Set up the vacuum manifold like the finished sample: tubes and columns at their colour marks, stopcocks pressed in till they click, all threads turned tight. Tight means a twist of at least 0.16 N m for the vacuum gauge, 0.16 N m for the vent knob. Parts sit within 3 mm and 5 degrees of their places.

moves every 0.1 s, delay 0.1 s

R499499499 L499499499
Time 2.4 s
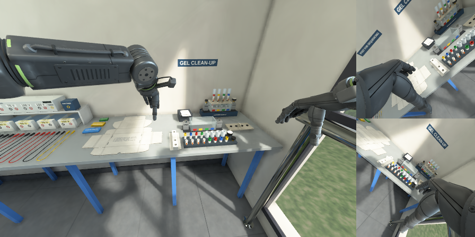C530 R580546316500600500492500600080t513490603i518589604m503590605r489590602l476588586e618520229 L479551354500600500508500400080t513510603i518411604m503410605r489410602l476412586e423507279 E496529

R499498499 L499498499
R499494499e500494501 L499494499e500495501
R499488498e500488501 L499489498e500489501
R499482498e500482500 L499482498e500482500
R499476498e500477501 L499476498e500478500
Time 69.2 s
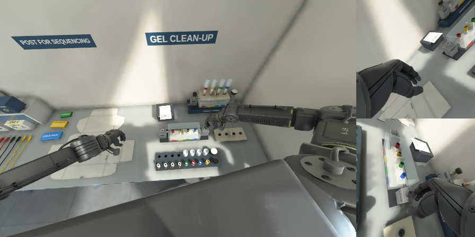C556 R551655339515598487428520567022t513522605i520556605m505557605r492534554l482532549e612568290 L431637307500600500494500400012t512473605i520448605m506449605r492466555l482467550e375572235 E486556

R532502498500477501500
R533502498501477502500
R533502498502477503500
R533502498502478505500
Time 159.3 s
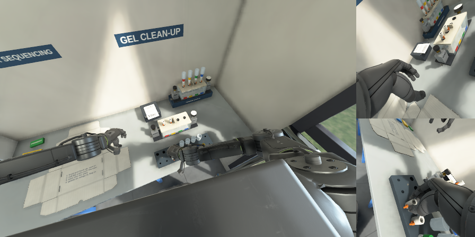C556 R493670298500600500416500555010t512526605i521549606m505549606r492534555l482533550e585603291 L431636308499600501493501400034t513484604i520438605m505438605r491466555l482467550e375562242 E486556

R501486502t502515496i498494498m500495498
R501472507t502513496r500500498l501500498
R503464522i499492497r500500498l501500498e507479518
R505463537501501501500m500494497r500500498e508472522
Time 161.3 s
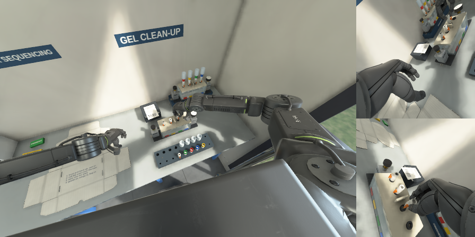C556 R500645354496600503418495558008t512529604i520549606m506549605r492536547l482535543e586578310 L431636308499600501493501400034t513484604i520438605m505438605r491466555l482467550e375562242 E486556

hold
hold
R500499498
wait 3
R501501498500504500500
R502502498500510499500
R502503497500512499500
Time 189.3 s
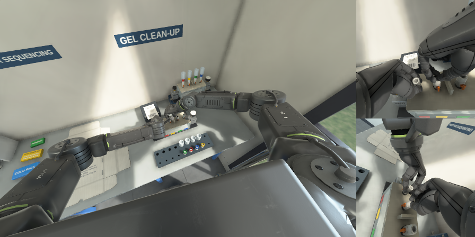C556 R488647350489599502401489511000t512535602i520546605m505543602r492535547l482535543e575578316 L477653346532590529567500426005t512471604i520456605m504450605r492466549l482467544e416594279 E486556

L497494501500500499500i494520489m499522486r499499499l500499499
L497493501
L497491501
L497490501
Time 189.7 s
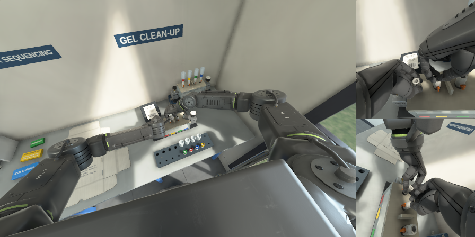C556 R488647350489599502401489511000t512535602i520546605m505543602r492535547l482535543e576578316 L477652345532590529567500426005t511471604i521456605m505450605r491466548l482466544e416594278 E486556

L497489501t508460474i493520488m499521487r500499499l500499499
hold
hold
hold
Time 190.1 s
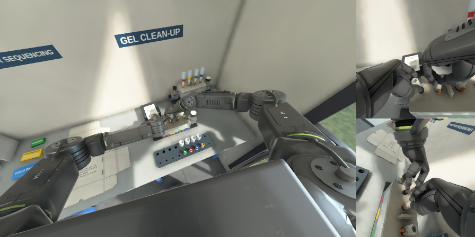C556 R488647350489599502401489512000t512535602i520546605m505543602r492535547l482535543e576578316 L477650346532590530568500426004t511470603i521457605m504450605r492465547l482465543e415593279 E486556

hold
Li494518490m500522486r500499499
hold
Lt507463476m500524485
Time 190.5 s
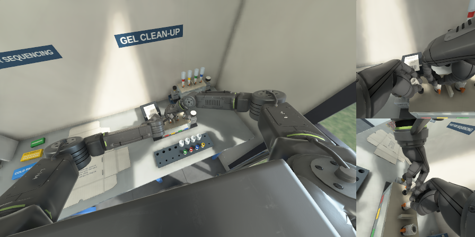C556 R488647350489599502401489512000t512535602i520546605m505543602r492535547l482535543e576578316 L477650346533590530567500426002t512468603i520458604m504449606r492464547l482465543e415593279 E486556

L500501501
hold
hold
L499501501
hold
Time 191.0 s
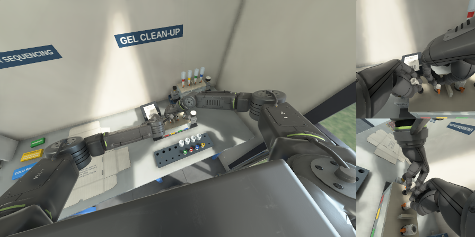C556 R488647350489599502401489512000t512535602i520546605m505543602r492535547l482535543e576578316 L477650346533590530567500426002t511468603i520458604m504448606r492464547l482465543e415593279 E486556

hold
R500510498500500500500 Lt505469482i496513493m500521488
R500503498 Lt504474487i496511495m500518490
R501491499 L499500501t504478490i497509496m500517491
R505480501500501499500 L499499500t505481492i499507497m500516492
R517475505500506499500t502510496i498493497m500499499r499501500e517480500 L500498499t508483493i501501499
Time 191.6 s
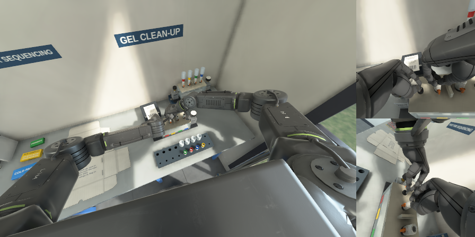C556 R489646349489599502401489512000t513537602i520545605m505543602r492535547l482535543e578576315 L477649345533590529567499426001t509467602i517462603m502447606r492464547l482465543e415593277 E486556

R529479509500512497500t500493503i500503501m501504503r500498508l501498507 L500497498t504485494i501499500m503517491
R537488512499516497500t500493503 Lt502487495m502516492
R533494511499514497500i501503501 Lt501488496i500499501m502515493
R521498507r500500502l500500502 Lt501489496i500499501
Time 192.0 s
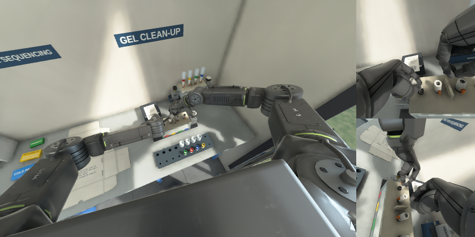C556 R499640352493600503404492525001t513533604i519546605m505546605r492533554l483533549e586570313 L477649345533590529567500426001t511467603i519461603m503446607r492464547l482465543e415593277 E486556

Rm500501500r500500501
Li500498501m500516492
R499500499
R499499498t500499500i500501500m500501500 Lt501490496
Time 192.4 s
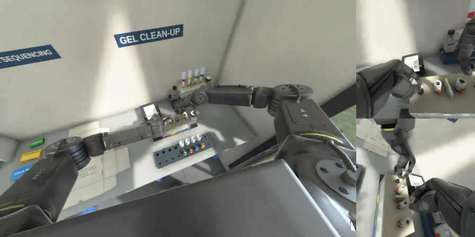C556 R502639354494600503405493530003t513531605i520547605m505547605r492533555l482533550e587570312 L477649345533590529568500426001t511467603i519460603m505445607r492464547l482465543e415593277 E486556

R502499499500502499500t500494500i500506500m500506500 L500499499499501502500m500517491
R505499501499504499500t500488500i500512500m500512500 L501499499498502505500
R508500503499507498500 L502498499497504510500
R510500504499508497500 L503498499495506514500
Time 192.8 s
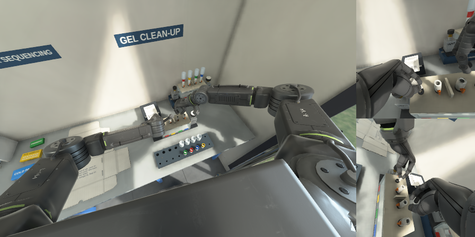C556 R503639354494600502405494531013t513527605i520552605m505553605r492533555l482533550e588570312 L477649345531591528567500425002t511468603i519459604m503446606r492464547l482465543e415592278 E486556

R510501504498509496500 L504498499494508518500e516487518
R510500504498508496500 L506499499493509519500e521471529
R507500502499507497500 L505499499493509520500e526455537
R505500501 L504499499492508521500e532450537
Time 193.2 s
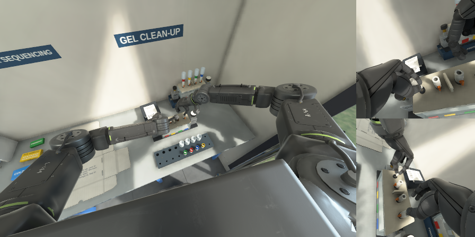C556 R507639356499600500409499542027t513520605i520559605m505559605r492533555l482533550e589569312 L479649344513597519558508419002t510468603i519459604m503446606r492464547l482465543e422584287 E486556

R502500500500503499500 L502499499493507520500e534456530
L502499499494507518500e532468521
L501499499495505513500t500490496i501499500
R499499498 L501499499496503508500e516488507
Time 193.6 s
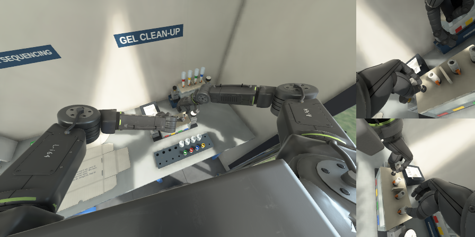C556 R508640356500600500411500545027t513519605i520559605m505559605r492533555l482533550e589569311 L479649344491599511548514413002t510468603i519459604m503446606r492464547l482465543e432571295 E486556

L500499499498501504500
hold
Lt499491497i500498501
Lt499495499m502513494
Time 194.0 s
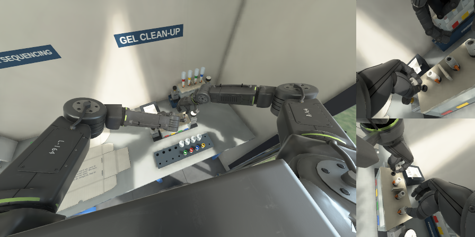C556 R508640356500600500411500545027t513519605i520559605m505559605r492533555l482533550e589569311 L479649344486599509546514412002t511468603i520459604m503447606r492464547l482465543e435570296 E486556

Li500498501
hold
Lm500514493
hold
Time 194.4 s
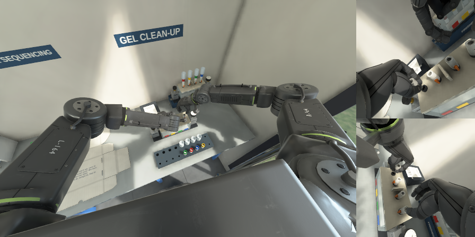C556 R508640356500600500411500545027t513519605i520559605m505559605r492533555l482533550e589569311 L479649344486599509546514412003t510469603i519460604m505446606r492464547l482465543e435570296 E486556

L500499497t500492498i501496502
R498499498 L500498496e501496501
Lt500492497m499515493
Lt500492497
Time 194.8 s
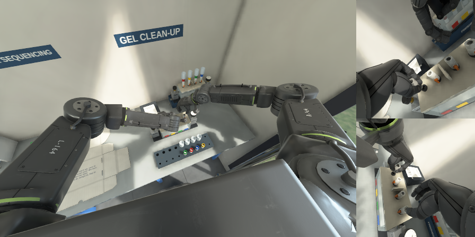C556 R508640356500600500411500545027t513519605i520559605m505559605r492533555l482533550e589569311 L479649344486599509546514412003t510469604i519459604m505446606r492464547l482465543e435569296 E486556

Li500497501m500516492
Lt500491497m501517491
Li500498500m500516492
Lt501490497m499515493
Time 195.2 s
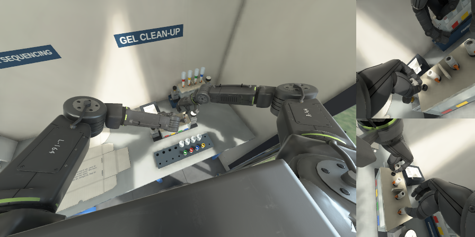C556 R508640356500600500411500545027t513519605i520559605m505559605r492533555l482533550e589569311 L479649343486599509546514412003t510469603i519459604m506446606r492464547l482465543e435569296 E486556

L499500499499500497500t502489496m498516492
L498500500498500493500t502488496
L497501501498500491500
L496501501498501491500t502487495i500501500m499516491
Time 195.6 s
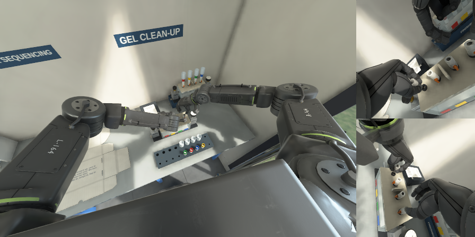C556 R508640356500600500411500545027t513519605i520559605m505559605r492533555l482533550e589569311 L479649344491599507546511412005t510470604i520457604m506447606r492464547l482465543e432569296 E486556

Li500501500
L499500499499500496500m498515492
L500501499t503486495i500499501
L500504499t504485495m496516492
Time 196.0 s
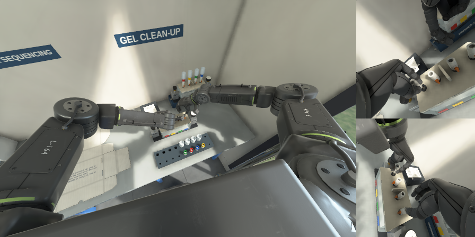C556 R508640356500600500411500545027t513519605i520559605m505559605r492533555l482533550e589569311 L479649344498600506546506412005t509471604i520458605m507448605r492464547l482465543e430569295 E486556

L499506499
L499506499i499502499m500514493
L499506498t498488495m503511494
L499506499t495493498m503509496
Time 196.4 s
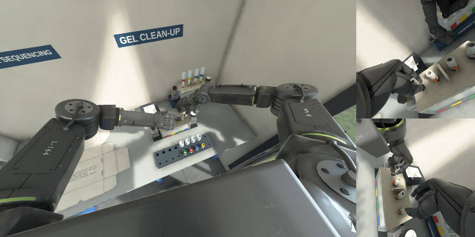C556 R508640356500600500411500545027t513519605i520559605m505559605r492533555l482533550e589569311 L479651344498600505547506412004t514469604i520456606m503450605r492464547l482465543e430570295 E486556

L499507499
L499506499t497492497i500500499
Li500498501m500513494
L499499499t501489496m500514494
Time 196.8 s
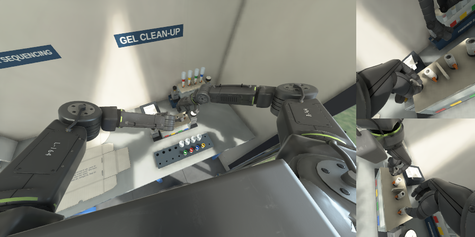C556 R508640356500600500411500545027t513519605i520559605m505559605r492533555l482533550e589569312 L479653344498600506547506412004t510470604i519459604m505447605r492464547l482465543e431572295 E486556

Lm500513494
Li500499500
hold
Lm498514493
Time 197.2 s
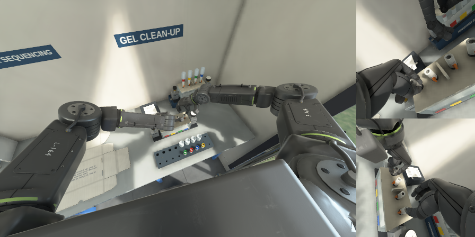C556 R508640356500600500411500545027t513519605i520559605m505559605r492533555l482533550e589569312 L479653344498600506547506412004t510470604i519458605m506447605r492464547l482465543e431572295 E486556

hold
L500499498t500493498m499509496
Lt500499500i500501500m502502500
Lt499501500i500500499m502499501
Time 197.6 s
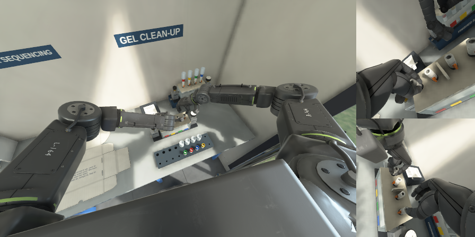C556 R508640356500600500411500545027t513519605i520559605m505559605r492533555l482533550e589569312 L479653344498600506547506412005t511470604i519457605m504448605r492464547l482465543e431572295 E486556

Lt500501500i500499500m501498500
L499499498t500502500i500497500m501498500
Lt500503500i500496500m501498499
L499494499t501508500i501487500m500493499r500501502l500501502
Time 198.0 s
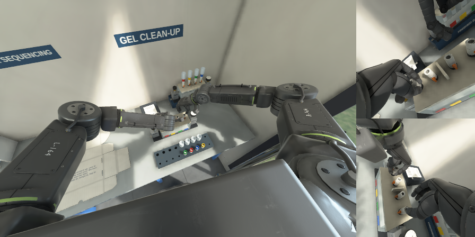C556 R508640356500600500411500545027t513519605i520559605m505559605r492533555l482533550e589569311 L479653344498600506547506412009t510472604i519456604m506445606r492464547l482465543e431571295 E486556

L498482499t502508500i501482500m499492499r500501503l500501503
R496498497500502500500 L494471496499501500500i500485500m499495499r500502506l500502505
R489494494500506500500 L486466490496504498500i500494501m499501500r500500504l500500503
R481492491500511500500 L477469483492507496500r500500502l500500503e463471494
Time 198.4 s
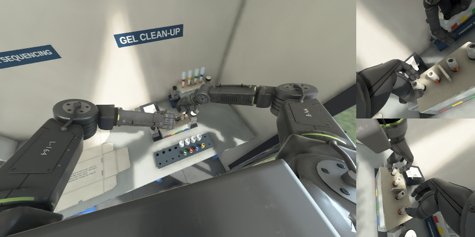C556 R507639356500600500411500546027t513519605i520559605m505559605r492533555l482533550e588569312 L478647343498600505546505411029t512480604i520439604m506438605r492466551l482467546e426567295 E486556

R473496489500517500500 L467478476489511495500i500502501r500500502
R469501487500521500500 L460487471487513495500t501500501
R467504487501524500500 L455492468487515495500
R468505487501525500500 L452494465489516497500r500500502l501500501e448481469
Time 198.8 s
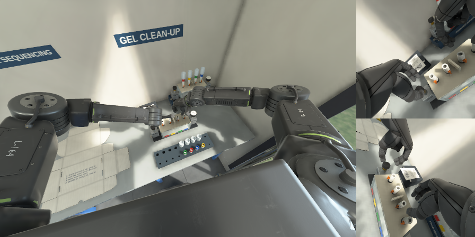C556 R499639352500600499422501563027t513519605i520559605m505559605r492533555l482533550e583574313 L467640335503600492534492406028t512481604i520440606m505440605r492466554l481466548e409558289 E486556

R468506487501525500500 L451494463492517498500e449481464
R468506487501524501500 L451494462497517500500e451484459
R468506486501524501500 L451494461502517500500l500501501e451488451
R469506487501523500500 L452495461507517501500e451500440
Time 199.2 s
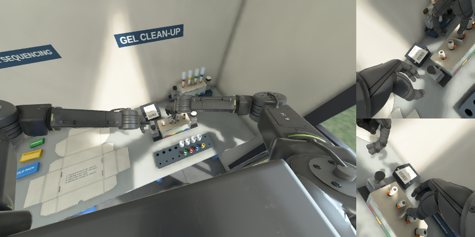C556 R488641348500600500444500583027t513519605i520559605m505559605r492533555l482533550e572582314 L451637323503599485515484402028t513481605i520440606m505440605r492466555l482466549e391553275 E486556

R471507488500520500500 L455496462510516501500e454507432
R477507490500515500500 L460497465511513501500e462512431
R486505493 L468499472509510500500e474511441
L478500481506506500500
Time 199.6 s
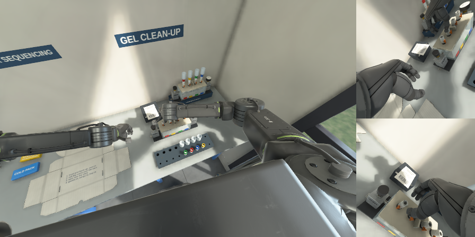C556 R479643345500600500464500593027t513519605i520559605m505559605r492533555l482533550e562588314 L436636312500600496497496400028t513481605i520440606m505440605r492466555l482467550e378555252 E486556

L489500490
L497500496
hold
hold
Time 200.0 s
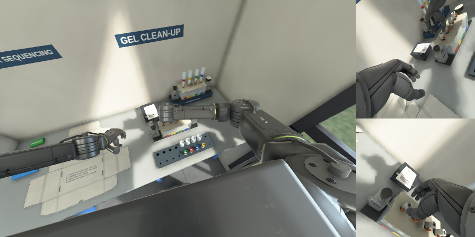C556 R478644345500600500465500594027t513519605i520559605m505559605r492533555l482533550e561588314 L431636308500600500493500400028t513481605i520440606m505440605r492466555l482467550e375556246 E486556

hold
hold
hold
R502499499 L502499500
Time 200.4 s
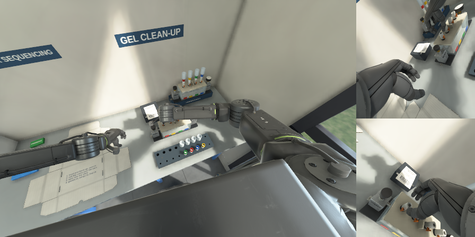C556 R478644345500600500465500594027t513519605i520559605m505559605r492533555l482533550e561588314 L431637308500600500493500400028t513481605i520440606m505440605r492466555l482467550e375556246 E486556

R503500500 L503499500
R503500500
hold
hold
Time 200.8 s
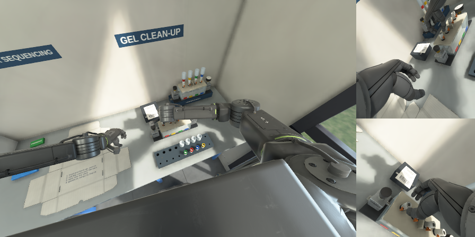C556 R478644345500600500465500594027t513519605i520559605m505559605r492533555l482533550e562588314 L431637308500600499493500400028t513481605i520440606m505440605r492466555l482467550e375556246 E486556

hold
R501505499500492500500t500505500i500496500m500496500
R502511499501485500500t500506500i500495500m500495500
R502515499501479500500t500506500i500495500m500495500
R502514499500478500500t500505500i500495500m500495500
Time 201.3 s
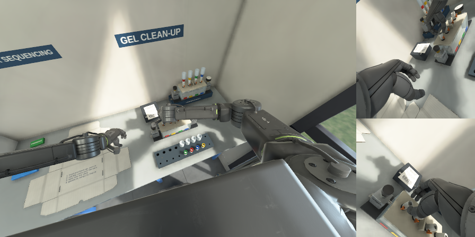C556 R478647345500600500455500589019t513524605i520555605m505556605r492533555l482533550e563588314 L431637308500600500493500400028t513481605i520440606m505440605r492466555l482467550e375556247 E486556

R501509499500484500500t500505500i500495500m500495500
Rt500505500i500495500m500495500
Rt500500499i500495500m500495500
Ri499500500m500495500
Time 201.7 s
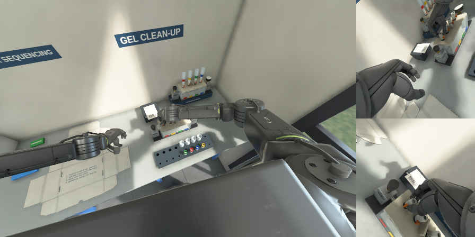C556 R478650345500600501440500580010t513527605i520551606m505550605r492533555l482533550e565587314 L431637308500600500493500400028t513481605i520440606m505440605r492466555l482467550e375556247 E486556

Rm500494500
Rt500505499i499497499m500499499
Rt501511498i499494499m500499498r500501499l500500499
Rt500510498i500495499r500500497l500500498
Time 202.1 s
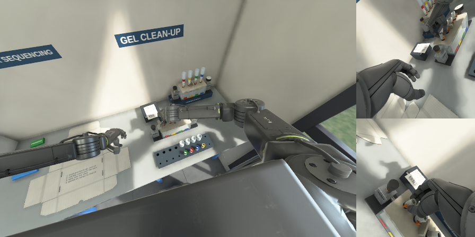C556 R478650345500600501440500580010t513526604i520550606m506547606r492533555l482533550e565587314 L431637308500600499493500400028t513481605i520440606m505440605r492466555l482467550e375556246 E486556

Ri499495498m499497498
Rt501509498i499493498l501500498
Rr500500498l501500498
Rt502509497r500500498
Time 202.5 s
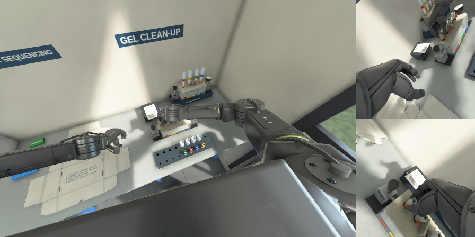C556 R478650345500600500440500580008t512528604i520550606m505547605r492533553l483533547e565587314 L431637308500600500493500400028t513481605i520440606m505440605r492466555l482467550e375556247 E486556

Rt502510497r500500498l500500498
Rr500500498l500500498
R501500500500496500500t502514495i498491496m500495498r500500498
R501500499500490500500t503516494i498489496m500494497r500501498l500501498e503491504
